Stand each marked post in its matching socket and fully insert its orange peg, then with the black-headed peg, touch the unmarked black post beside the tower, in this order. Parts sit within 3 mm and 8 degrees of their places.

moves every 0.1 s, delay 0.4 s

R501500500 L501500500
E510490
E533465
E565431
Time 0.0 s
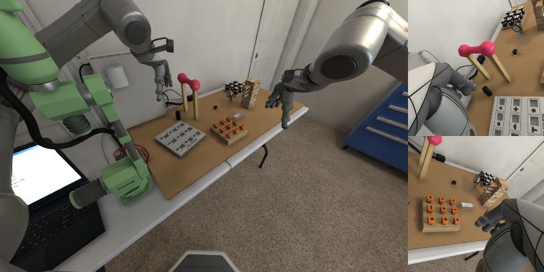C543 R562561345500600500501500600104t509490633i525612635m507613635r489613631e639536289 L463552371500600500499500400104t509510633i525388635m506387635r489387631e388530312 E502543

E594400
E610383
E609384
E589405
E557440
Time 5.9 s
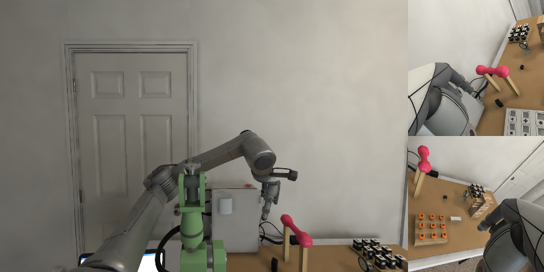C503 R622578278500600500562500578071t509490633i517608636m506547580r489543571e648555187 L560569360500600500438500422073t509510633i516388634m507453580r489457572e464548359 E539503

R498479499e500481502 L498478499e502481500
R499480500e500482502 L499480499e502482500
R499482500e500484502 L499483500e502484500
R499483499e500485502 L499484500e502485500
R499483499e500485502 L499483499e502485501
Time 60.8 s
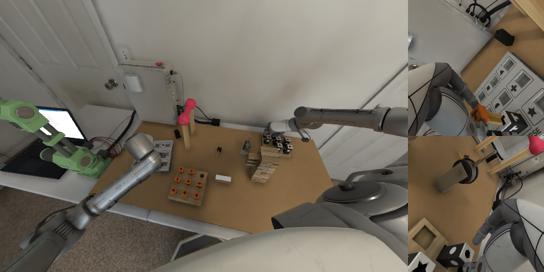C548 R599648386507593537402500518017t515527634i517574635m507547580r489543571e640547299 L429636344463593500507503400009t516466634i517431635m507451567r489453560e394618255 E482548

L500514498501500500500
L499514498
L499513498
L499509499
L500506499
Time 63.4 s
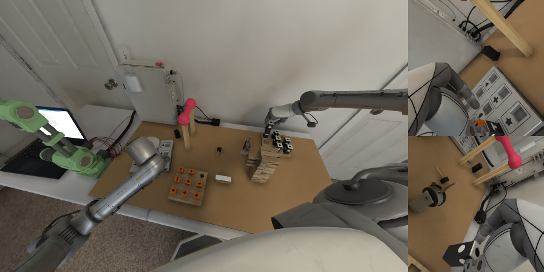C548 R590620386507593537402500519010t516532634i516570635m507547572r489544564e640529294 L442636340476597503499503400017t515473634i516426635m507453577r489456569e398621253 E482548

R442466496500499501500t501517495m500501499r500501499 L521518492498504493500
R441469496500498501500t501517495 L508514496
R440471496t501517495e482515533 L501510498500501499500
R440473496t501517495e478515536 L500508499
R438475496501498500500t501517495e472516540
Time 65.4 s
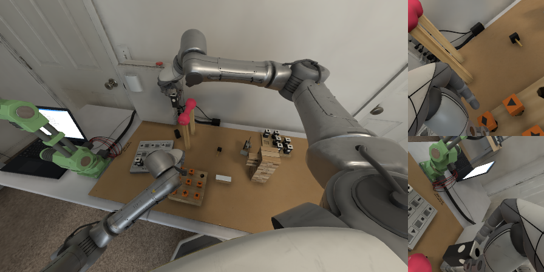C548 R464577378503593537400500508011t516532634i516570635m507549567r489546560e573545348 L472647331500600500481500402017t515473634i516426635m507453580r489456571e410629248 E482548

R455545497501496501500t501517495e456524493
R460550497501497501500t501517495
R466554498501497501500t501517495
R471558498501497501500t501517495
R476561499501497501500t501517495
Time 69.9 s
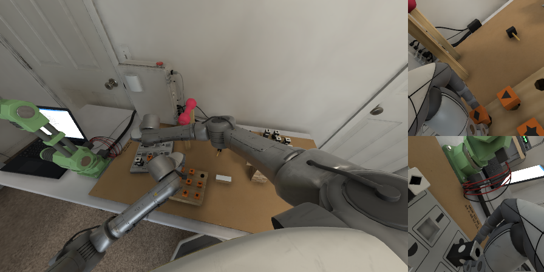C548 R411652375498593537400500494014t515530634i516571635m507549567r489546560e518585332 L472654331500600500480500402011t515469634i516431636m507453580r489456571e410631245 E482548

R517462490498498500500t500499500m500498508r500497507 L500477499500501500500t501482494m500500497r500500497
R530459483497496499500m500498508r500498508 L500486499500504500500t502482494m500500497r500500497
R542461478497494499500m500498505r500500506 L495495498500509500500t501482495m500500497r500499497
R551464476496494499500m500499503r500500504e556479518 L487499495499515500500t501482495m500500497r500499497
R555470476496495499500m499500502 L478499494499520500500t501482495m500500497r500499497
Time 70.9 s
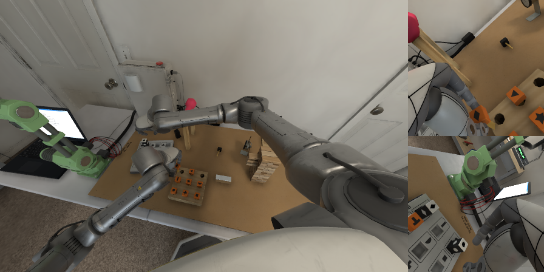C548 R433623364494594533401499485017t515527634i516574635m507545578r489543571e548572345 L466643329500600500460500408009t516468634i516432635m507452571r489455562e399624248 E482548

R565488487496498498500 L455490509499527499500t501482495
R565490489495499498500 L455489512499526499500t501482495
R566491491495500499500e558471477 L456487515500525499500t501482494
R566494493496500499500 L457486518500524500500t501482494
R566495494496501498500 L459485520500523500500t501482494
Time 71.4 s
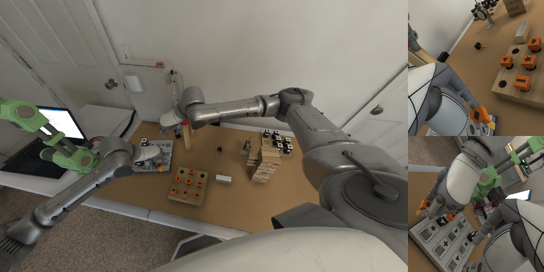C548 R465613355493596528402499479017t515527634i516575635m507547580r489543571e581564344 L444640329499600501420500440010t516468634i516432635m507451568r489454560e373603245 E482548

R567497496496502498500 L465486520499520500500t501482495
R567498498496502499500 L473489517499515500500t501482495
R567500500496503499500 L482492512500509500500t501482495
R566501502496504499500 L489497507t501482494
R565503503496504499500 L495506502t501482494
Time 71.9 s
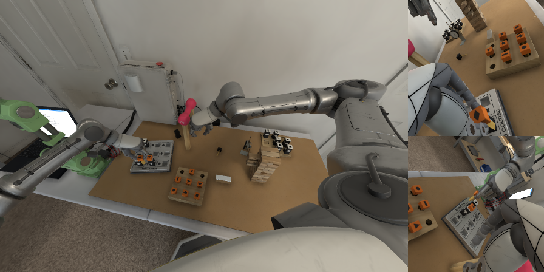C548 R500609351495597522402500478017t515527634i516575635m507547580r489543571e612550331 L421635337500600501402501481010t516468634i516432635m507451568r489453560e365585254 E482548

R565505505496505499500 L498510500t501482494
R566507507496505499500 L499507499t501482494
R566509509496506498500 Lt501482495
R565511510496506498500 L500500499t501482495
R564512511496507499500 Lt501482495
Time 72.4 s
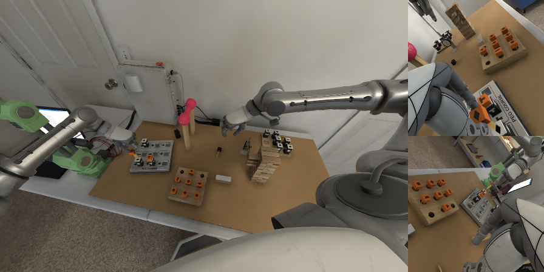C548 R534610352497599516401499484017t515527634i516575635m507547580r489543571e633534309 L412633343501600501400501496010t516468634i516432635m507451568r489453560e367581260 E482548

R563515513496508499500 Lt501482494
R562518514496508499500 Lt501482494
R560521515497508499500 Lt501482494
R557524516497508499500 Lt500482494
R555529516497509499500e498518513 Lt500482495
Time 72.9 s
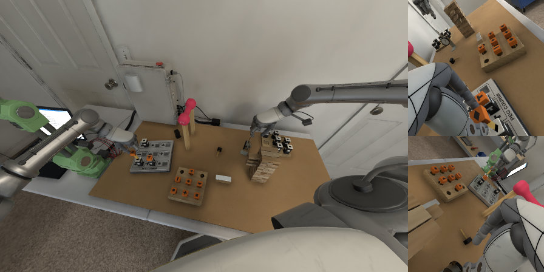C548 R568615358499599510400499494017t515527634i516575635m507547580r489543571e640524295 L412635343501600501400501496010t516468634i516432635m507451568r489453560e367582261 E482548

R549534516497509500500e496523517 Lt500482495
R539538513497507499500 Lt500482495
R526538509497505499500 Lt500482494
R513531504499503499500 Lt500482494
R504521500500502499500 Lt500482494
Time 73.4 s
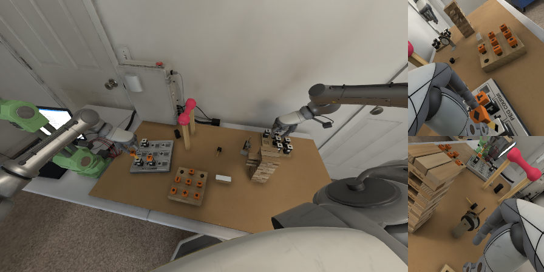C548 R599628366500600504400499509017t515527634i516575635m507547580r489543571e640528295 L412635343501600501400501496010t516468634i516432635m507451568r489453560e367582261 E482548

R500509499 Lt500482494
Lt500482494
Lt500482494
Lt500482495
Lt500482495
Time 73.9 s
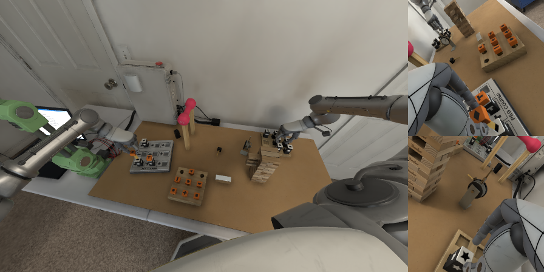C548 R611645371499600500402499518017t515527634i516575635m507547580r489543571e638541301 L412634343501600501400501496010t516468634i516432635m507451568r489453560e367582260 E482548

Lt500482495
R498498499 L498499498t500482494
R497498499 Lt500482494
Lt500482494
Lt500482494
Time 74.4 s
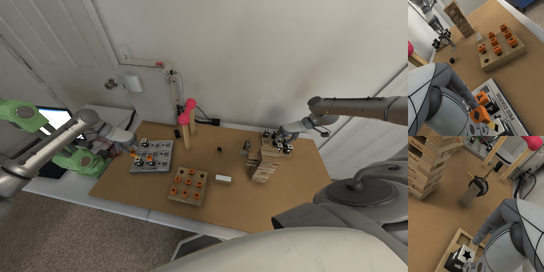C548 R611646371500600500402500518017t515527634i516575635m507547580r489543571e638541302 L412634343501600501400501496010t516468634i516432635m507451568r489453560e367582260 E482548

Lt500482494
Lt500482494
R500503498 L500502499500499501500t500482495
R500508498 L501505500500498502500t500482495
R500511499 L501507500500498501500t500482495
R500511499 L500506499t500482494
R499508499 L499507498t500482494
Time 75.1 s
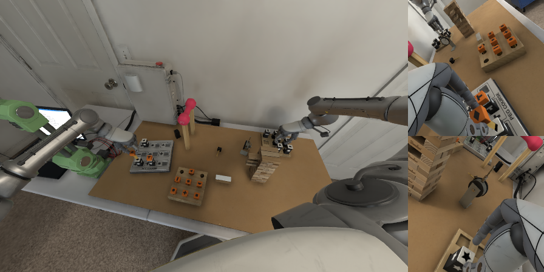C548 R611646371500600500402500518017t515527634i516575635m507547580r489543571e638541302 L412634343501600501400501496010t516468634i516432635m507451568r489453560e367582260 E482548

R499504499 L499509498t500482494
R500502498 L500513499t500482494
R500500498 L500515499t500482494
L500514499t500482494
L499512498t499482495
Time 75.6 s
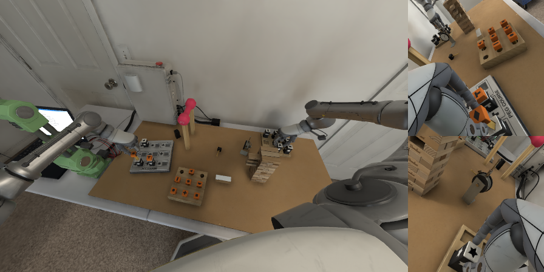C548 R611651371500600500402500518017t515527634i516575635m507547580r489543571e637545303 L412638343499600500400499493010t516468634i516432635m507451568r489453560e367583260 E482548

L499509498t499482495
L500506499t499482494
L500503499t499482494
Lt499482494
Lt499482494
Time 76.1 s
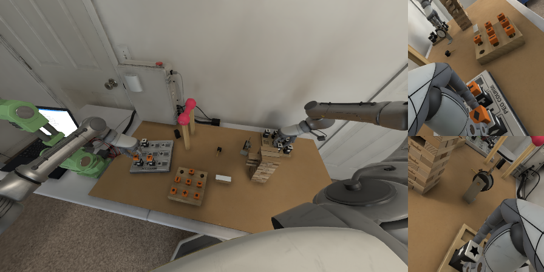C548 R611652371500600500402500518017t515527634i516575635m507547580r489543571e637545303 L412645343499600500400499493010t516468634i516432635m507451568r489453560e369587260 E482548

R499499499 Lt499482495
Rt500501500i500499500 Lt499485496i502515496
Rt501504500i500496500 Lt500494498i501506498
R499500499i500495500 Lt500500499i500499500
Rt501504500i500495500 L499499499t500501500
Rt500499500i500497500
Rt500505499i500494499 L500498499t500501500i500499500
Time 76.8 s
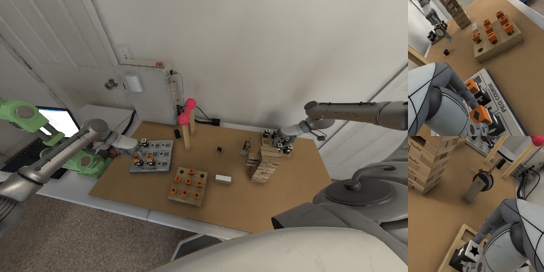C548 R611652371500600500402500518017t515528634i516574635m507547580r489543571e637546303 L412647343499600500400499493010t516468634i516432635m507451567r489453560e370588260 E482548

R500497499t501513497i502488496m500500497r500500497 L500497499t500502500i500498500
R500482499t502519494i503483494 L500488499t500503500i500497500
R499462499t502518494m500500496r500500497 L500478499t500502500i500497500m500500502r500501502
R498457498t501519495i502483495m500500497r500500497 L500478497500498500500m500501506r500502505
R496464496t501518495m500500497r500500497 L502485495500496500500i500498500m500501506r500501506
R486463494500499500500t501518495m500500497r500500497 L510490491500490500500m500500505r500501506
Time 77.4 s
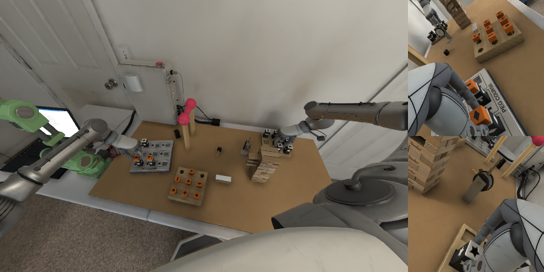C548 R611652371500600500402500518011t515531634i516569635m507547579r489543570e637546303 L412647343499600500400499493014t515471634i516430635m507451567r489453560e370588260 E482548

R474455491t502517495i503482494m500500497r500501497 L518491486500484500500m500501506r500501505
R461453487499498500500t501517495m500500497r500501497 L525491479500479500500r501502504
R453457484499497501500t502517495m500500497r500501497 L531493473500477499500m500501504
R447464483500496501500t501518495m500500497r500501498 L535496471501476499500r500500502
R443470484500496501500t501518495m500501498 L537498471501476499500
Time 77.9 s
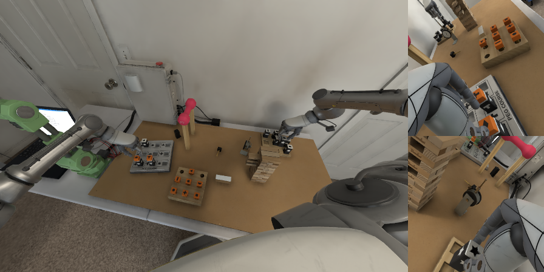C548 R608633370500600500402500518010t516532634i516570635m507547574r489543565e640533297 L414638342499600500401499486018t515473634i516425635m507452574r489455567e367585257 E482548

R441476485500497500500t501518495m500501498r500502499 L538500471500475499500
R439480485500497501500t501518494m500501499 L540502470500474499500
R437484485500497501500t501518494m500501499e494505516 L542504468500473500500
R436487486500497501500t501518494 L543506466500472500500
R435490487500497501500t501518495 L543509467501472500500
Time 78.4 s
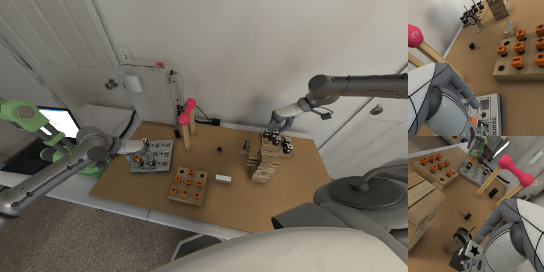C548 R584613362501600500401501512010t515532634i517569635m507547569r489545561e640522292 L431635330499600500415499447017t515473634i516425635m507453579r489456571e364591244 E482548

R436495487500497501500t501518495 L541511468501473500500
R435498488500497501500t501518495 L535514473500475500500
R435501488500497501500t502518494 L527516479500479500500
R435504489500497501500t502518494e472528542 L516516487499487501500
R435507490t502518494e466529543 L508513493499494501500
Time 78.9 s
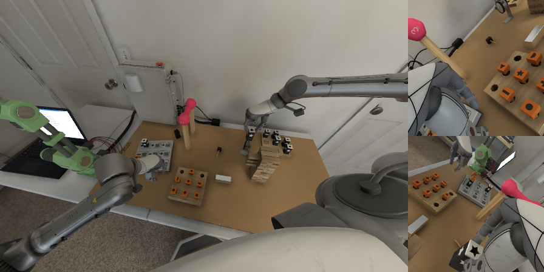C548 R551605355501600500400501507011t516532634i517569635m507549567r489547560e637525300 L453638314500600500451500413017t515473634i517425635m507453579r489456572e379614235 E482548

R435510492501498501500t502518495e459532543 L502511496
R435512492501498501500t502518495 L500509498
R437515493501498501500t502518495
R438517494501498501500t502518495 L500501499
R438521495500498500500t502518494
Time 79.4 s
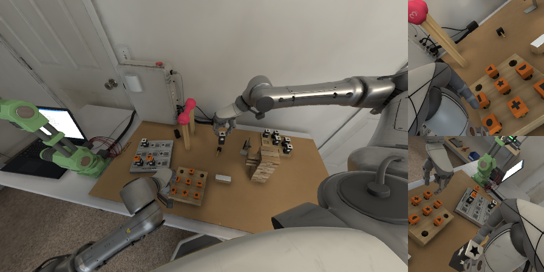C548 R517606349501600499400501502011t516532634i517569635m507549567r489547560e623539322 L465645305500600500480500402017t515473634i517425635m507453579r489456572e398630229 E482548

R439524496500498500500t502518494
R440527497t502518494
R441530497501499501500t502518495
R444533498501499501500t502518495e444529507
R448536499501499501500t502518495
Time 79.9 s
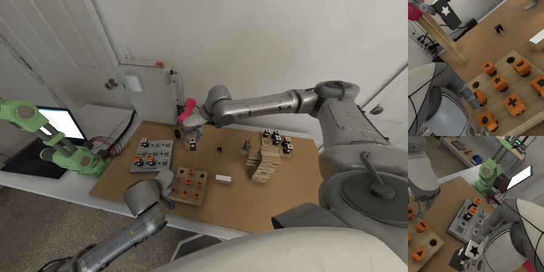C548 R484615346501600499400501498011t516532634i517569635m507549567r489547560e596557340 L466647304500600500480500402017t515473634i517425635m507453579r489456572e398630227 E482548

R458536501t502518495
R469535501t502518494
R483531501t502518494
R495526500t502518494
R501516500t502518495
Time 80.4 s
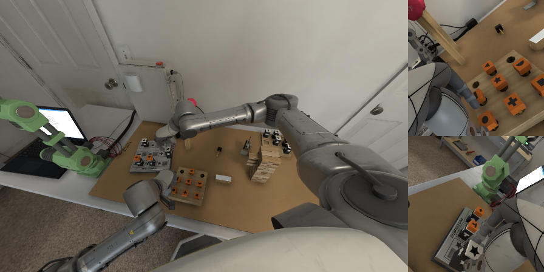C548 R454630344501600499400501495011t516532634i517569635m507549567r489547560e566572345 L466647304500600500480500402017t515473634i517425635m507453579r489456572e399630227 E482548

R502507500t502518495
Rt502518495
Rt502518494
Rt502518494
Rt502518494
